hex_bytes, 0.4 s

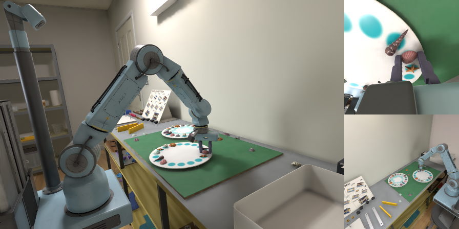R 110 347 822, 0 100 0, 91 0 -41, 31. Camera 1221, -2 20 98, 100 9 0

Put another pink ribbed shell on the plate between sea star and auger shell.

7FD80480A8087F58005C6
